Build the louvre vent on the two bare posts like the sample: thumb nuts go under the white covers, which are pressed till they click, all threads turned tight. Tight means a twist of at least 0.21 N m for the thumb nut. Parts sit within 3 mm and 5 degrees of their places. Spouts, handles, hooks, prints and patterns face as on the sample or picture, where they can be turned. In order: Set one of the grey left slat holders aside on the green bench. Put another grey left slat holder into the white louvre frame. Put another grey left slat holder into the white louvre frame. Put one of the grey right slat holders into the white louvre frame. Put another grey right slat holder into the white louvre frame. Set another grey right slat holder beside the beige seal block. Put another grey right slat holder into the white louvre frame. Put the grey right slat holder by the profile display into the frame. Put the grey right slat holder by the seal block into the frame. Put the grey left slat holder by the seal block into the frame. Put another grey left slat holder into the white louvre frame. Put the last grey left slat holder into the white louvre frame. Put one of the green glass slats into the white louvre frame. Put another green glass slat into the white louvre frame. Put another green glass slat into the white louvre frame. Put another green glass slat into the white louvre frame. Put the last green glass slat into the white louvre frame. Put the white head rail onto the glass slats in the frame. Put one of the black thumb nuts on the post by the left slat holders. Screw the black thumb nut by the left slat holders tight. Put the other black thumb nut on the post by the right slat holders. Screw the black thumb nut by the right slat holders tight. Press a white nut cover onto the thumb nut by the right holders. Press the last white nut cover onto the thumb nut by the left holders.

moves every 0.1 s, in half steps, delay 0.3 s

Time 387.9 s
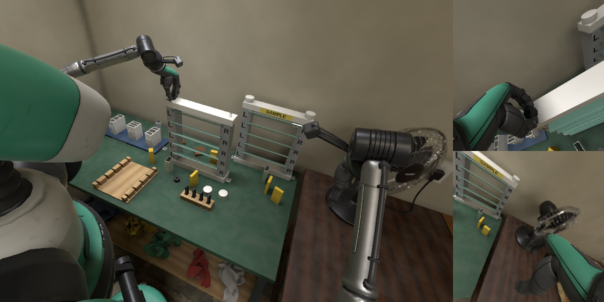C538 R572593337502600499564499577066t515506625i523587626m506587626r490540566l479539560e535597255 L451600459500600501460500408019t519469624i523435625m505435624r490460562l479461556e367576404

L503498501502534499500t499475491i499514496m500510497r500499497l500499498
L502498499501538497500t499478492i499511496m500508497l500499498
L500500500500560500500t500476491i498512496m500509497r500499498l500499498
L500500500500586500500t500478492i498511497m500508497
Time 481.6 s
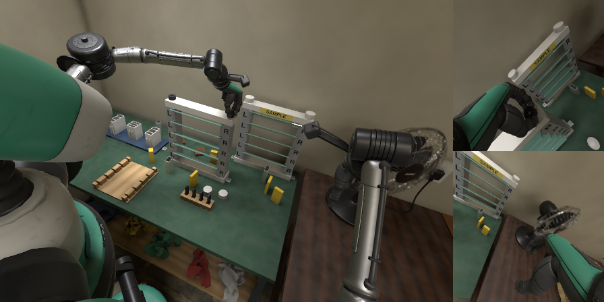C538 R572593337502600499564499577066t515506625i523587626m506587626r490540566l479539560e535597255 L511600433500600501441501419019t520469624i524435625m506435625r490457556l478458551e410553408

Lt498502500i500498500m500498500
Lt498502500i500498500m500497500
Lt497509500i500494500m500494500r500500503l500502502
Lt496508500r500501504l501503503
Lm501497500r500502507l501502505
hold
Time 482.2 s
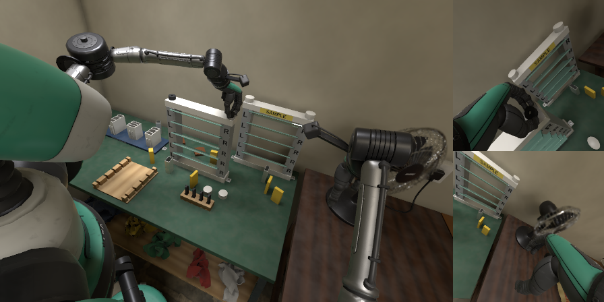C538 R572593337502600499564499577066t515506625i523587626m506587626r490540566l479539560e535597255 L511600433500600501440501420025t520472624i524432625m506432625r490457556l478458551e410553408

Lr500500504l500500503
Lt499500500r500500502
Lr500500502l500500502
hold
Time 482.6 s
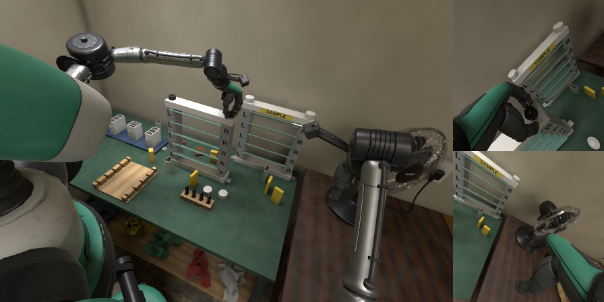C538 R572593337502600499564499577066t515506625i523587626m506587626r490540566l479539560e535597255 L511600433500600501440501420038t516480624i524427625m506427625r490459562l479461556e410553408

Lr500500502l500500502
Lt500506500i500493500m500494500
Lt500508500i500492500m500492500
hold
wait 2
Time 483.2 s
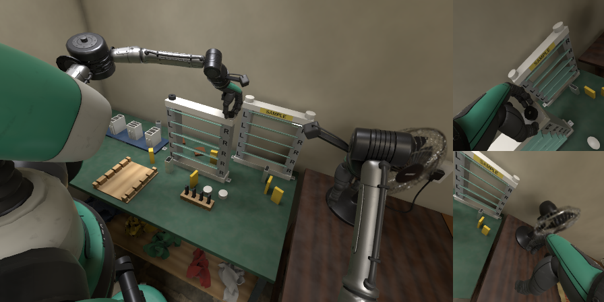C538 R572593337502600499564499577066t515506625i523587626m506587626r490540566l479539560e535597255 L511600433500600501440501420040t515481624i524425625m507426625r490459566l478461559e410553408

hold
L499482498
L498448494500498500500
L500438470500492500500e508470487
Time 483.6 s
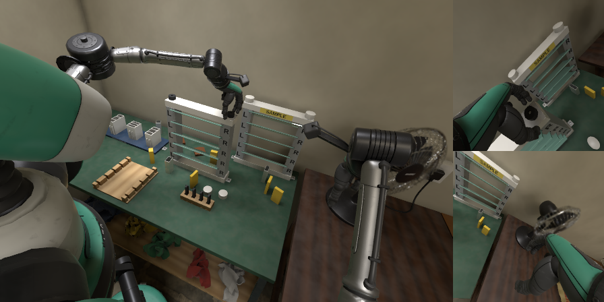C538 R572593337502600499564499577066t515506625i523587626m506587626r490540566l479539560e535597255 L511600433500600501440501420053t515487624i524419625m507419625r490459566l478461559e410553408

L500456430500482500500e513464483
L500490404500472500500e521468482
L499524403498466501500e532476482
L501558419499462503500
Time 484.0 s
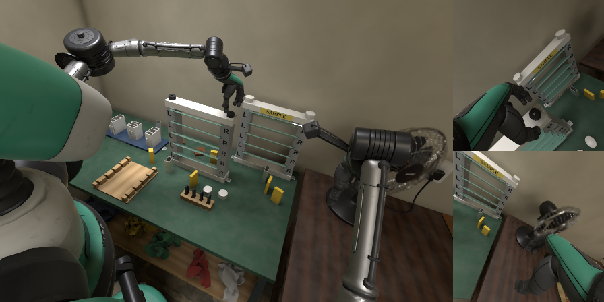C538 R572593337502600499564499577066t515506625i523587626m506587626r490540566l479539560e535597255 L511591429500600501444501417053t515487624i524419625m507419625r490459566l478461559e411550407

L501584442499462503500
L500602466498464501500
L499610485498466501500e546526498
L499612498500468500500e546532498
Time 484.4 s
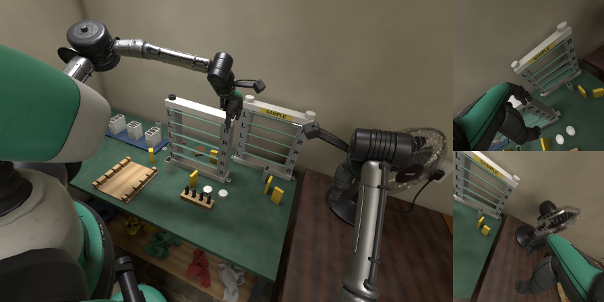C538 R572593337502600499564499577066t515506625i523587626m506587626r490540566l479539560e535597255 L511598410500600501467501406054t515487624i524419625m507419625r490459566l478461559e417545403

L500612500500470500500e547534496
L500614500500470500500
L502612499500470500500
L500612500497470499500
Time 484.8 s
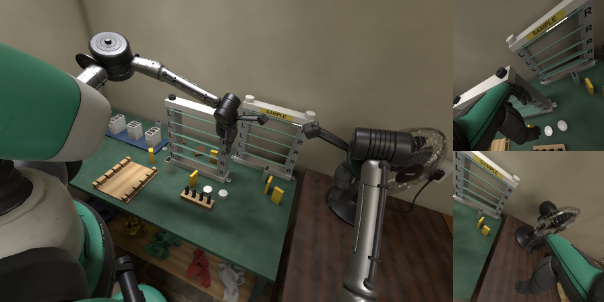C538 R572593337502600499564499577066t515506625i523587626m506587626r490540566l479539560e535597255 L511622407500600501491501400054t515487624i524419625m507419625r490459566l478461559e427550402

L500612500499470498500e547554487
L500602500500474500500
L500584500500478500500e531562491
L498556501500484500500e511556500
